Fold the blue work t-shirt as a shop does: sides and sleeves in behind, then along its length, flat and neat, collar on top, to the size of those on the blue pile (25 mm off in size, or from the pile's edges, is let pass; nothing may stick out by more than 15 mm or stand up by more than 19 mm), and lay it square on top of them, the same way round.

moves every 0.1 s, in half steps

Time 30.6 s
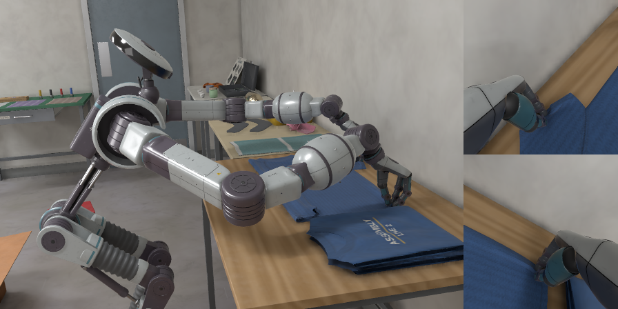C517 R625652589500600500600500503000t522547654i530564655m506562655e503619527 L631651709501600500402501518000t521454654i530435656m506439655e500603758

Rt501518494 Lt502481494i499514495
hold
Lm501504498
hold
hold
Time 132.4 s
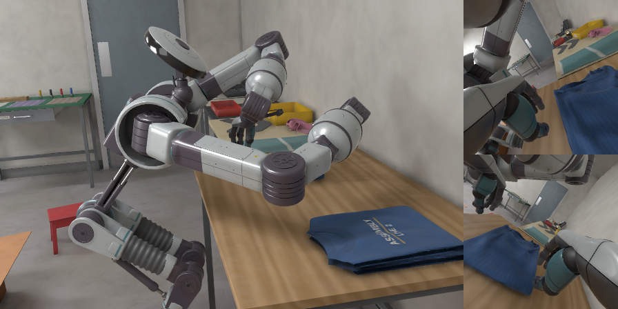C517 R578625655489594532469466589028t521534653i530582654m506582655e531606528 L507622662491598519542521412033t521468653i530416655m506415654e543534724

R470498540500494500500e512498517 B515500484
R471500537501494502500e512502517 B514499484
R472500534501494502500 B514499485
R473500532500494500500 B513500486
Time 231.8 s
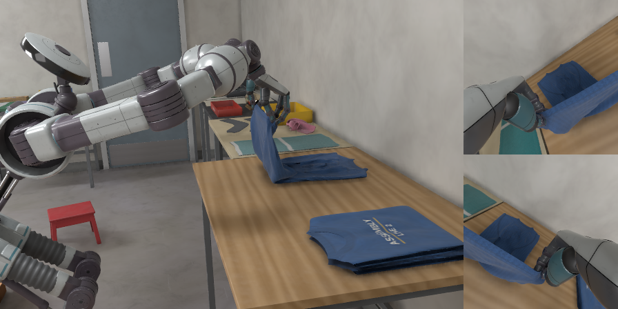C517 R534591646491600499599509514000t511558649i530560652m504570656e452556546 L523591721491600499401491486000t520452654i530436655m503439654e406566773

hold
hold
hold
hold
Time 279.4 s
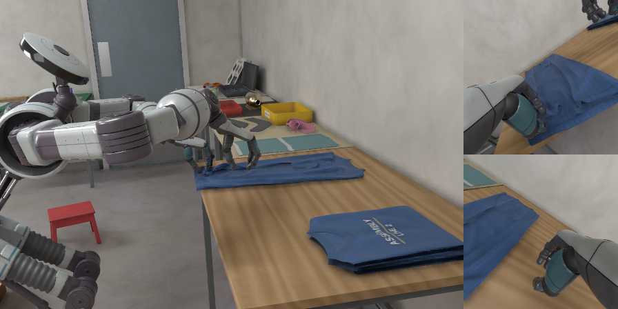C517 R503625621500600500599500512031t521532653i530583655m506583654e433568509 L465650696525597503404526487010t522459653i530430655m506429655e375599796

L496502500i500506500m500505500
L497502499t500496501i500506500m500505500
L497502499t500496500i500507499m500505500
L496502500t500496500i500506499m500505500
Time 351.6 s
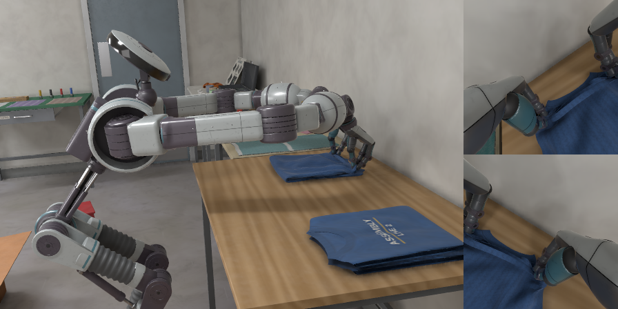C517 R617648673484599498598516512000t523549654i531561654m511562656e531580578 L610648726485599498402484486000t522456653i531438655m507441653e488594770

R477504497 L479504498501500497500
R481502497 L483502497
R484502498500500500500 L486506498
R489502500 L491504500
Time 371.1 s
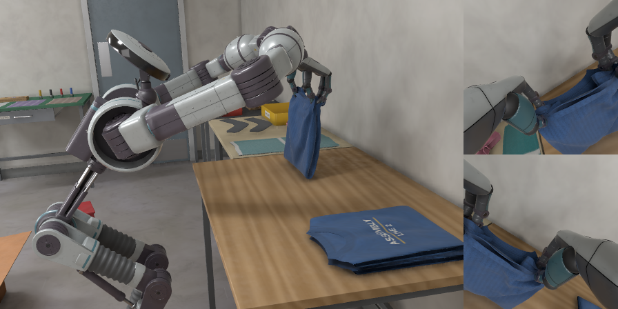C517 R577578667501600500599499517000t522545653i530564655m508562655e516544553 L568578718502600500401502483000t523455653i532433655m503440654e464563791

R478452494499498498500e495494493 L473452494t503463484
R481454496501498497500e503510497 L475454493500498500500
R485464496 L482462495500496500500
R491470495500498500500 L487470495501498497500i496525489
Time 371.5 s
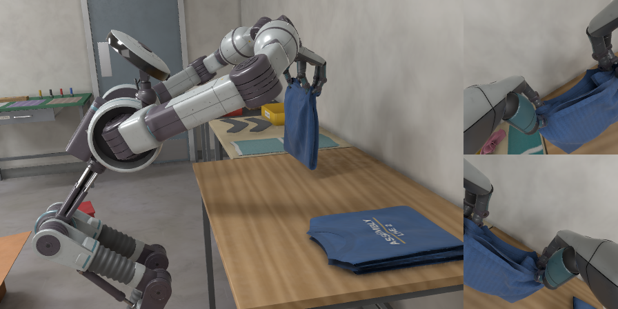C517 R573569666503600501598497518000t522545653i530564655m508562655e515544552 L563568717503600500402503481000t523454653i532433655m503440654e463559791

R493476499 L490476498i496525488
R493482499500498500500 L491484500t503463483i496526488
L496490500
R500498500
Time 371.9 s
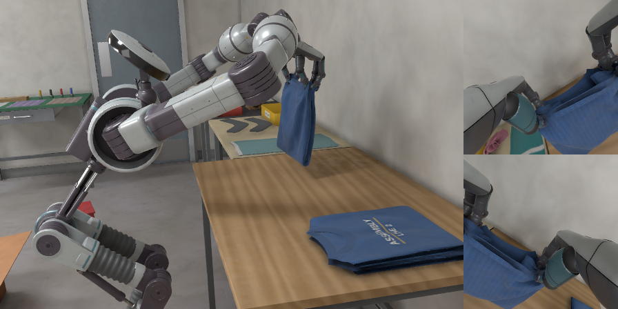C517 R571565665503600501598497519000t522545653i530564655m508562655e515543551 L561565717504600501402504481000t523455653i532433655m503440654e462557790

hold
hold
hold
L499498498500498500500
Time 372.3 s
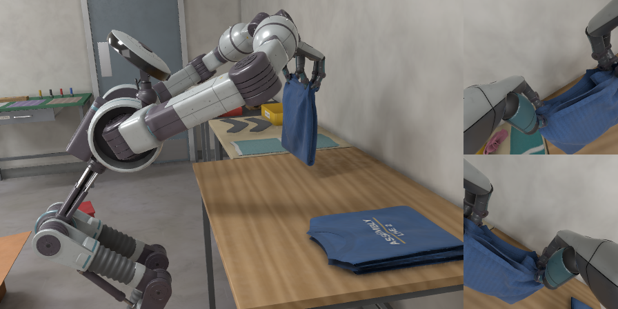C517 R572565665503600501598497519000t522545653i530564655m508562655e515543552 L561565717503600501402504481000t523455653i532433655m503440654e463557790

hold
L500500500
hold
hold
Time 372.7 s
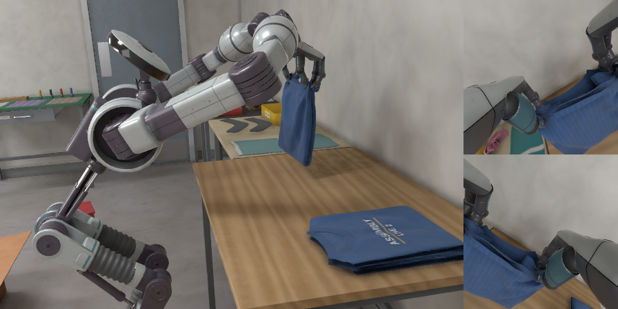C517 R571565665503600501598497519000t522545653i530564655m508562655e515543552 L561565716504600501402504480000t523455653i532433655m503440654e463557790

hold
hold
hold
hold
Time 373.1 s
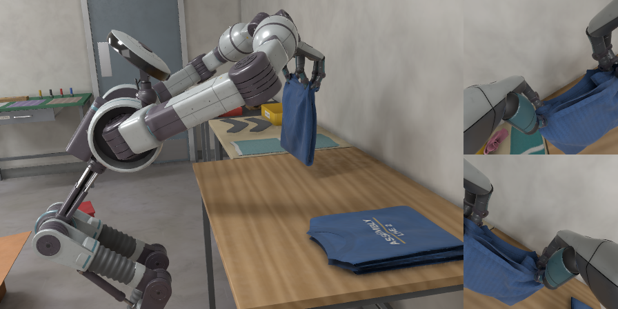C517 R571565665503600501598497519000t522545653i530564655m508562655e515543552 L561565717504600501402504481000t523455653i532433655m503440654e463557790

hold
hold
hold
hold
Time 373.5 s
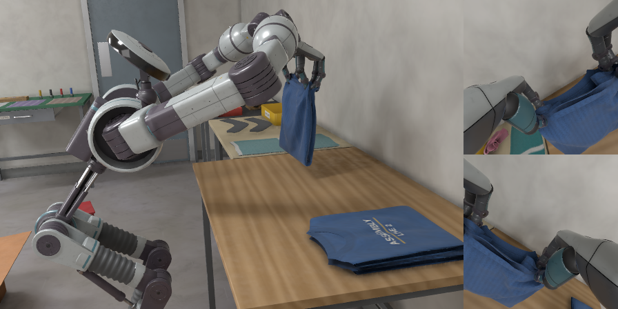C517 R571565665503600501598497519000t522545653i530564655m508562655e515543552 L561565717504600501402504481000t523455653i532433655m503440654e463557790

hold
hold
B503501495
B512502484
B525503468
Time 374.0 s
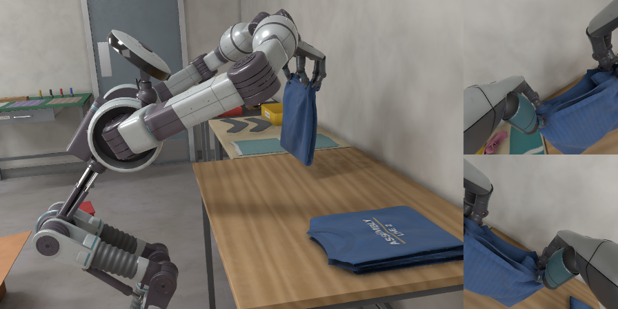C517 R572564663503600500598496517000t522545653i530564655m508562655e515543550 L563564714504600501402504482000t523455653i532433655m503440654e467557789

B537504453
B546505441
B551505433
B554505429
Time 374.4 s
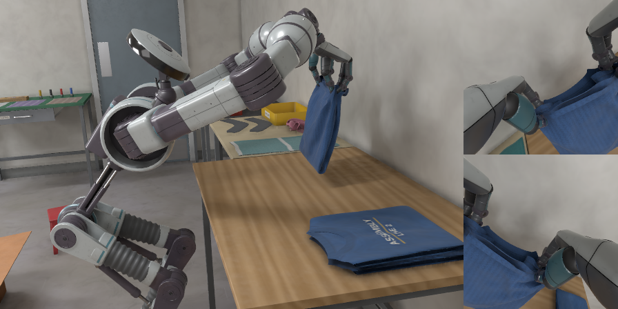C517 R593565635503600500600497501000t522545653i530564655m508562655e516543533 L592565687503600500400503499000t523455653i531433655m503440654e508557777

B554505429
B550505434
B544504442
B535503454
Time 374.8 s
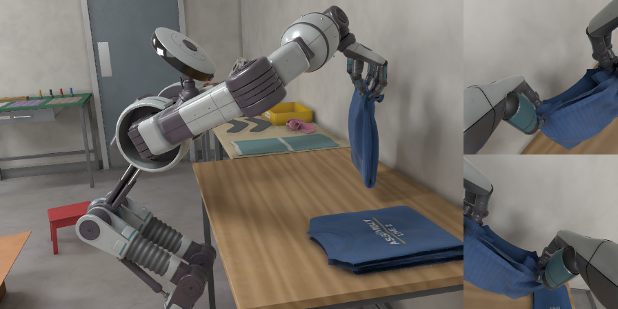C517 R608565598503600500598497481000t522545653i530564655m508562655e512543514 L618565649503600500402503519000t523454653i531433655m503440654e554557754

B524503469
B511502485
hold
hold
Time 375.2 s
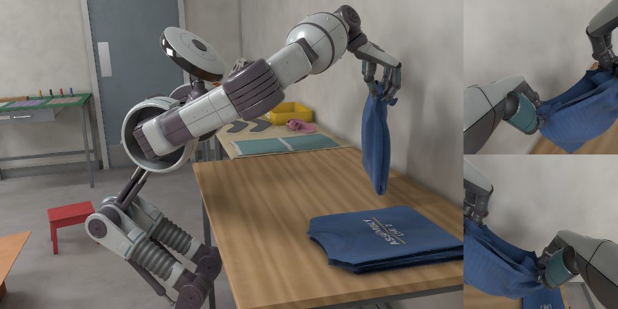C517 R611565586503600500597497475000t522545653i530564655m508562655e511543508 L624565636503600500403503524000t523454653i531433655m503440654e566557745

hold
hold
hold
hold
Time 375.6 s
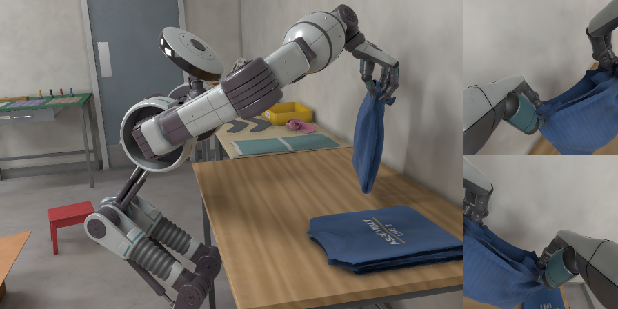C517 R611565587503600499597497475000t522545653i530564655m508562655e511543508 L624565637503600499403504524000t523454653i531433655m503440654e566557746

hold
hold
hold
hold
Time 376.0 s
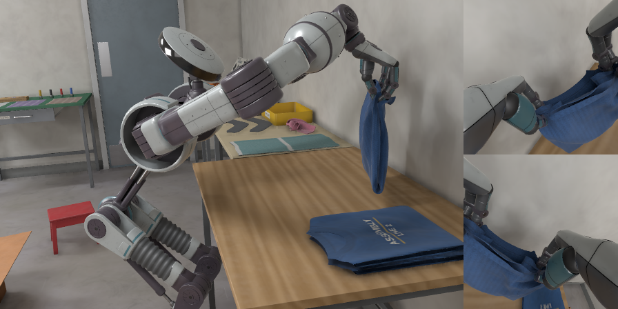C517 R611565587503600499597497475000t522545653i530564655m508562655e511543508 L623564637504600499403504524000t523454653i531433655m503440654e566557746

hold
hold
hold
hold
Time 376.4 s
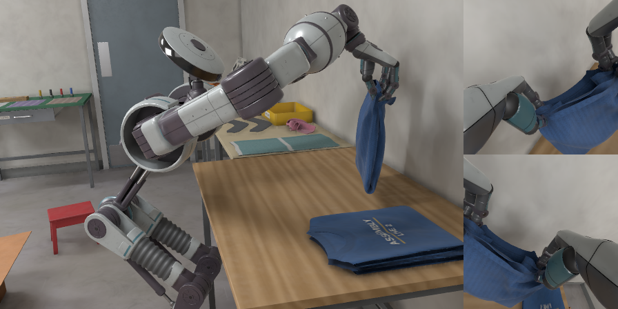C517 R611565587503600499597497475000t522545653i530564655m508562655e511543508 L623565637504600499403504524000t523454653i531433655m503440654e566557746

hold
hold
hold
hold
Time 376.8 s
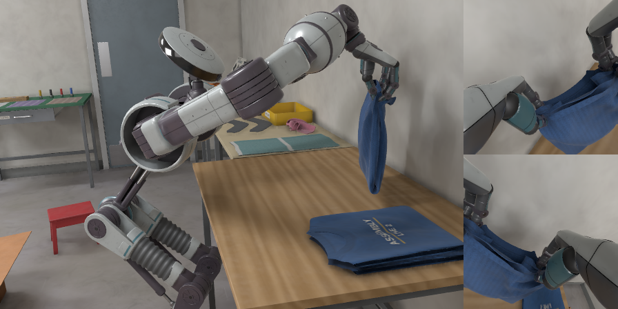C517 R611565587503600499597497475000t522545653i530564655m508562655e511543508 L624565637504600499403504524000t523454653i531433655m503440654e566557746

hold
hold
hold
hold
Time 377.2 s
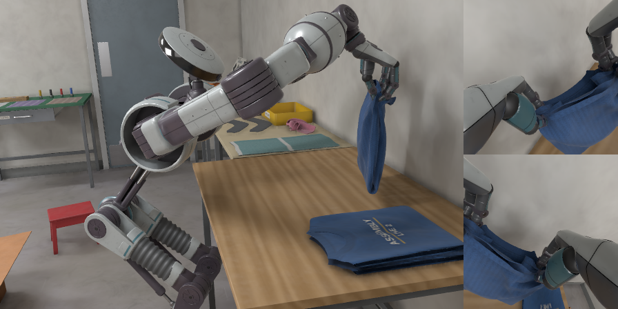C517 R611565587503600499597497475000t522545653i530564655m508562655e511543508 L623565637504600499403504524000t523454653i531433655m503440654e566557746

hold
hold
hold
hold
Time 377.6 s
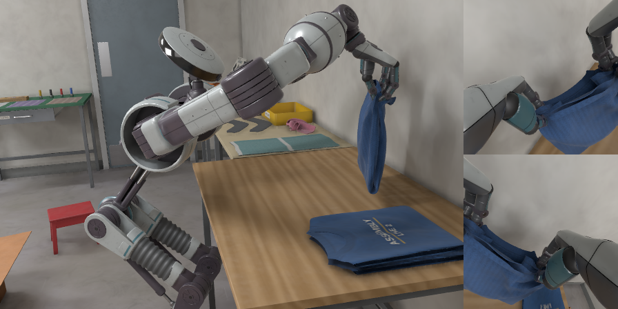C517 R611565587503600499597497475000t522545653i530564655m508562655e511543508 L623565637504600499403504524000t523454653i531433655m503440654e566557746

hold
hold
hold
hold
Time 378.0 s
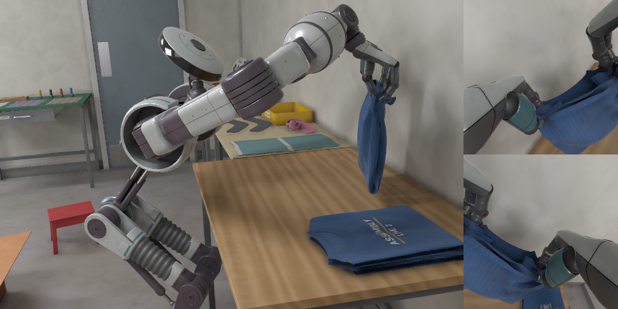C517 R611565587503600499597497475000t522545653i530564655m508562655e511543508 L623565637504600499403504524000t523454653i531433655m503440654e566557746

hold
hold
hold
R504500494500498500500e497494497 L502500495e501490497
R509500490 L504500489500498500500
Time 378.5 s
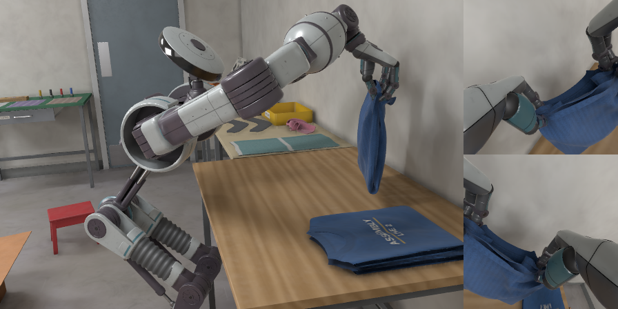C517 R611565586503600499597497476000t522545653i530564655m508562655e511542508 L624565637503600499403504524000t523454653i531433655m503440654e566556746

R513498481499496498500 L507498482500496500500
R517504475499494498500 L509504476500496500500
R525500467499494498500 L513500470499494498500
R529500461500494500500 L516500467499492498500
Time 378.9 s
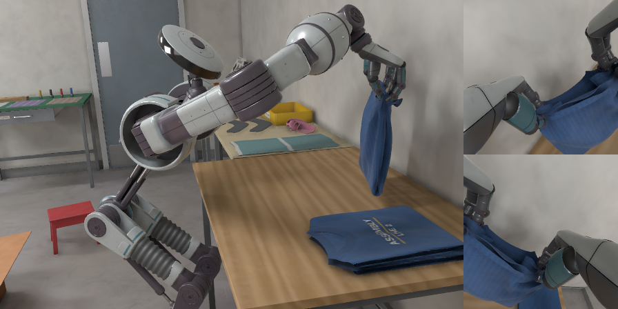C517 R615565581504600499598496480000t522545653i530564655m508562655e510544506 L626565632504600499402504521000t523454653i531433655m503440654e568555741

R529498457502492499500 L516500462500492500500
R531498456501492497500 L514500459500492500500
R532500453499492498500e493510490 L515500456501492497500
R533502455499492498500e494508492 L515500456501492497500
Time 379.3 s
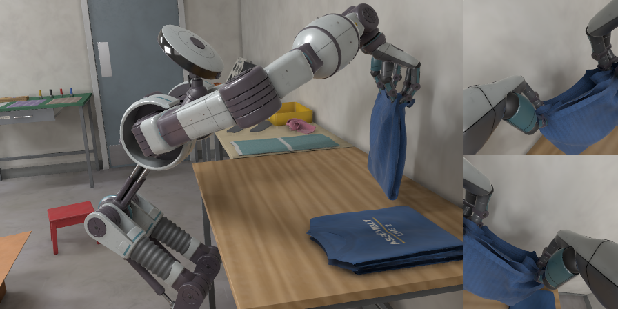C517 R622565572504600499599496485000t522545653i530564655m508562655e509547504 L629565623504600499401504515000t523454653i531433655m503440654e571553732

R531500456499492498500 L516500458499492498500
R531500456501492497500 L516500458499490498500
R530500454501492497500 L515500456499492498500
R529500452499492498500 L515500454499492498500
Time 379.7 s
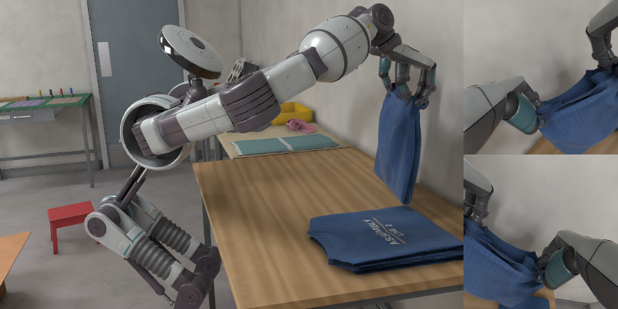C517 R629565562505600500600495492000t522545653i530564655m508562655e509550503 L633565614505600499400505508000t523454653i531433655m503440654e573551721

R529500452499492498500 L514500457501492497500
R531500456498492496500 L514500457501492497500
R529500457498492496500e502504499 L513500455499492498500
R528500455501492497500 L513500455499490498500
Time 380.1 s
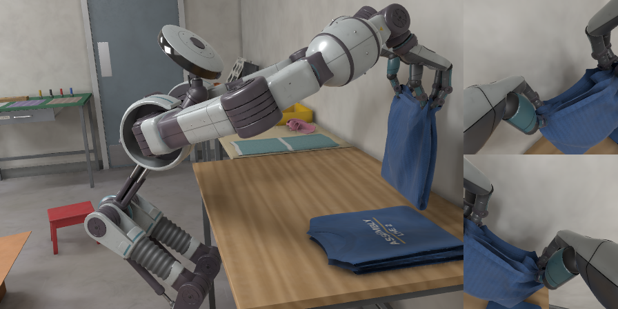C517 R635565552506600500600494498000t522545653i530564655m508562655e510552502 L636565604506600500400506502000t523454653i531433655m503440654e575549710

R527498453501492497500 L513500455499490498500
R527500453499490498500 L512500453501492497500
R528502455499492498500 L512502453501492497500
R528502455499492498500 L512500453498492496500
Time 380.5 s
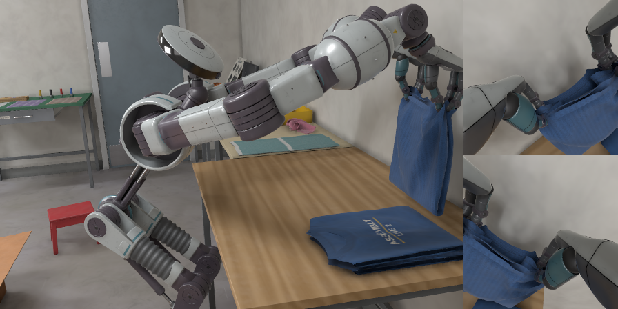C517 R641566542507600500600493504000t522545653i530564655m508562655e512555503 L639565594507600501400507496000t523454653i531433655m503440654e575547699

R526500456501492497500 L512500453498492496500
R525500454501492497500 L510500454501492497500
R525502454499492498500e510502509 L509502452501492497500
R527500453498492496500 L511502451499492498500
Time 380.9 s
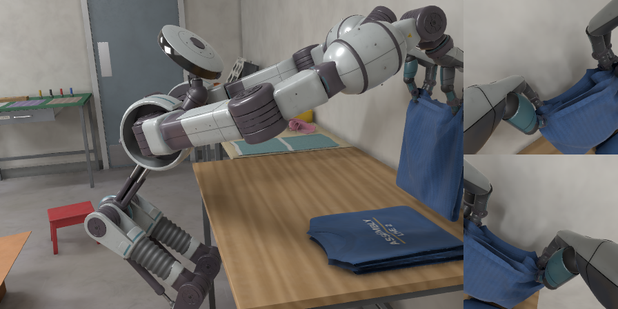C517 R647566533508600501599492511000t522545653i530564655m508562655e514557504 L642565584508600501401509490000t523454653i532433655m503440654e575546686

R525500454498492496500 L512502453499492498500
R525502454499492498500 L510502454501492497500
R524502456499494498500 L510502454501492497500
R522502460499494498500 L509502457499492498500
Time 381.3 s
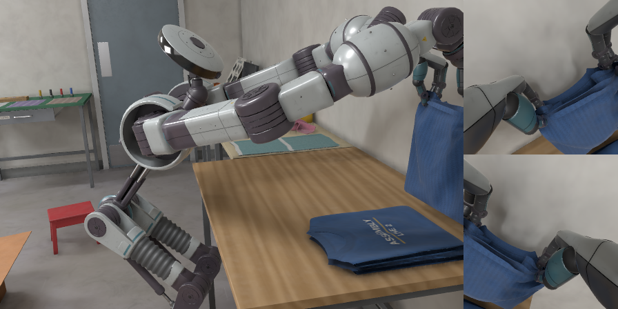C517 R653566523509600502598490516000t522545653i530564655m508562655e518558508 L644566574509600502402509484000t522454653i532433655m503440654e573545673

R517500464499494498500 L508500464499494498500
R515498474499496498500 L505500472499496498500
R512498482499496498500 L504500479499496498500
R507500486 L502500486
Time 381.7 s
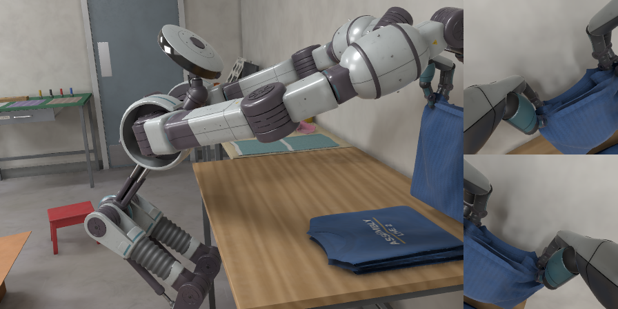C517 R656567517510599502597490520000t522545653i530564655m508562655e522558511 L646566568509600502403510480000t522454653i532433655m503440654e571545664

R503500492
hold
hold
hold
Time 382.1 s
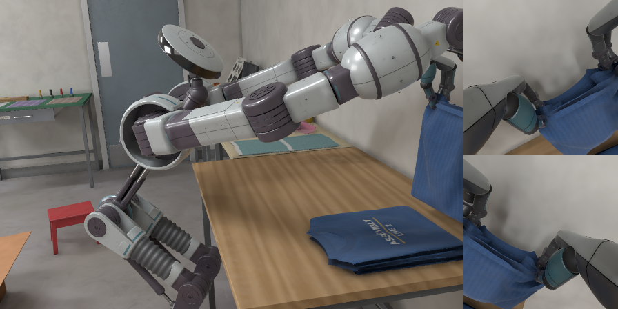C517 R657567516510599502597489521000t522545653i530564655m508562655e522558512 L646566567510599502403510479000t522454653i532433655m503440654e571545663

L500500500
hold
hold
R498498501
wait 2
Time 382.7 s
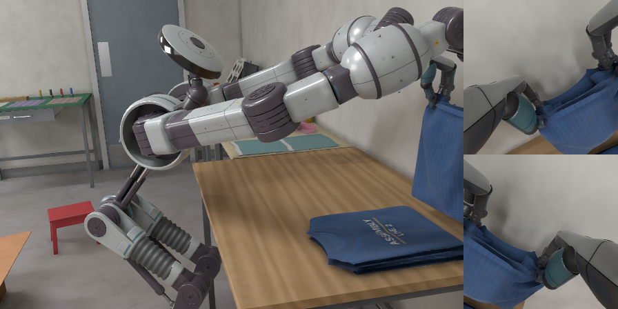C517 R656567516511599502597489520000t522545653i530564655m508562655e522558511 L646566567510599502403510480000t522454653i532433655m503440654e571545663

hold
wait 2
R502504499 L502504499
R502510499 L502510499
R504518498 L504518498
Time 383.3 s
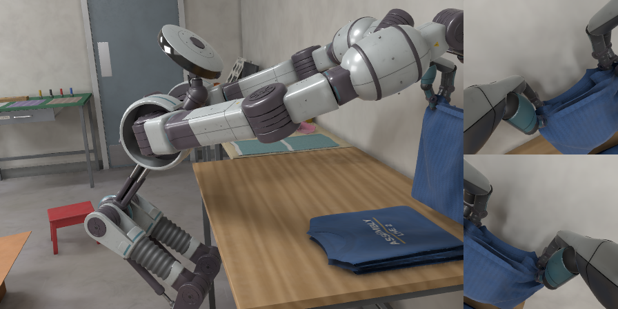C517 R657568516510599502597489520000t522545653i530564655m508562655e522558511 L646568566510599502403510480000t522454653i532433655m503440654e571546663

R505522498 L504522498
R505526498e500508496 L504526498
R503528497e494508492 L504526498
R499524498 L501522497
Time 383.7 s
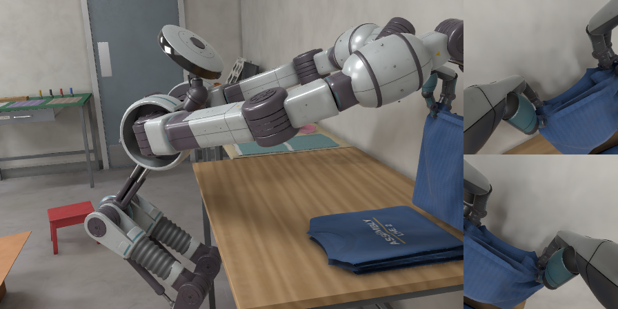C517 R658574515510599502597490520000t522545653i530564655m508562655e521560510 L647574566510599502403510479000t522454653i532433655m503440654e572548664

R497520497 L498518496
R492512497 L492512497
R483508497 L484510498
R473504494 L474506496
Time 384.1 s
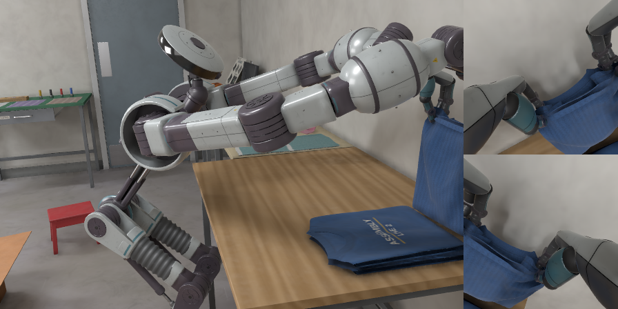C517 R655577514511599502597489520000t522545653i530564655m508562655e519563507 L645576565510599502403510479000t522454653i532433655m503440654e573550665

R465504491 L466504493501500497500
R459504492502498499500 L458502490
R458504490 L458504490
R461506491501500497500 L462506493
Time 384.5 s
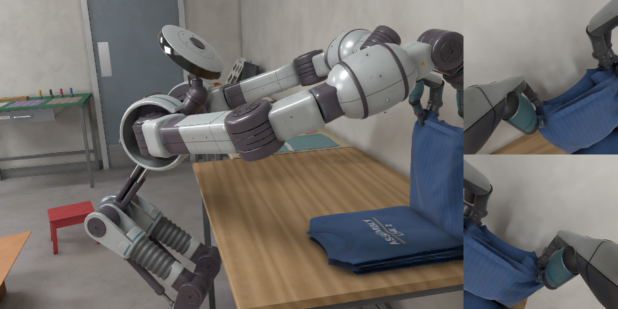C517 R647577512512599502597488521000t522545653i530564655m508562655e511565499 L636577563512599502403512480000t522454653i532433655m503440654e573549666

R466508493 L466508493502500499500
R469510494 L469508494
R472510495502498499500e469502479 L469510494
R471512493e465506476 L470512496499498498500
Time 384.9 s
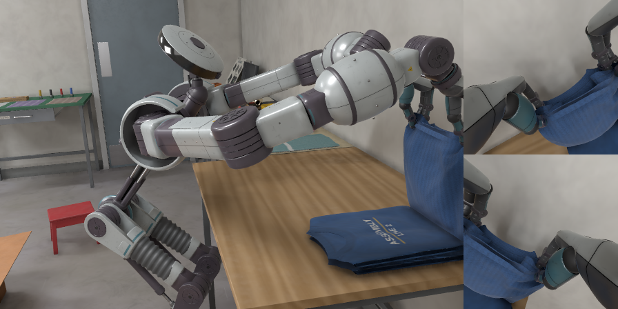C517 R641580511513599503597487521000t522545653i530564655m508562655e504568493 L630579562513599503403513480000t522454653i532433655m503440654e573549666

R469512494501500497500t504538483 L472514495
R469516494 L471516493502500499500
R471516493 L471516493502500499500
R473518494502500499500 L472516495501500497500
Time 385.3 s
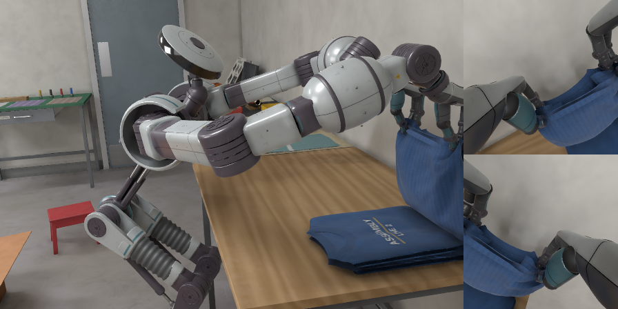C517 R634583510514599503597485521000t522545653i530564655m508562655e496570488 L623583561515599503403515479000t522454653i532433655m503440654e573550667

R473516494 L474516496
R473516494501498497500 L473516494
R473518494 L473516494500500500500e497490497
R473520494502500499500 L473518494501500497500e492476501
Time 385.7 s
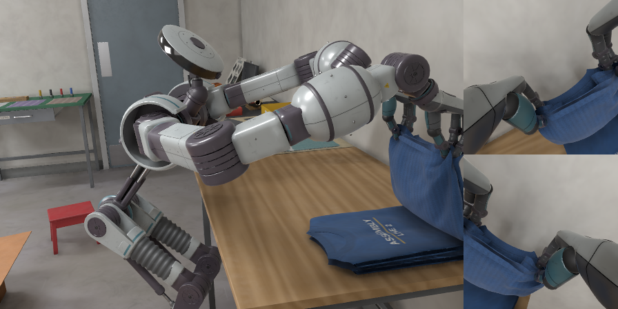C517 R629587508516599503596484521000t522545653i530564655m508562655e490574484 L618586559516599503403516480000t522454653i532433655m503440654e573550667

R473518494502500499500 L473518494
R473518494501500497500 L472520495
R476520495 L476520495500500500500
R479522496 L479520496
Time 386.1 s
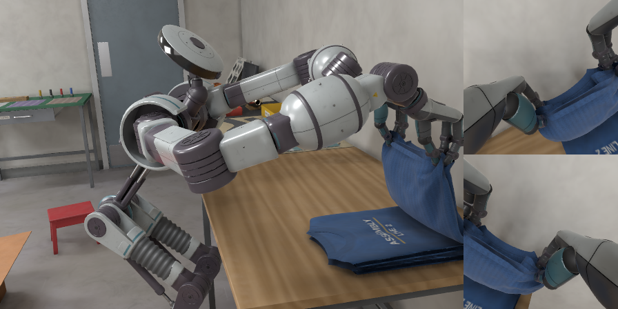C517 R623591507518598504596482520000t522545653i530564655m508562655e483577481 L612591558517598503404518480000t522454653i532433655m503440654e573549666

R479520496 L479518496502500499500
R481516497 L481516497
R485512496501500497500 L485514496499500498500
R490510498e484502494 L490512498
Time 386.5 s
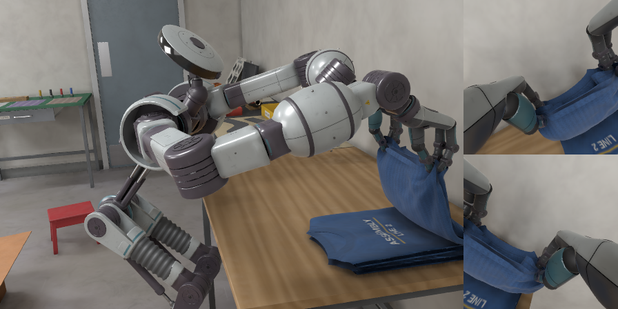C517 R620594507519598504596481520000t522545653i530564655m508562655e478579479 L609594557519598504404519480000t522454653i532433655m503440654e573550665

R493508499e489498496 L493508499
R496504500e495498498 L496504500
hold
hold
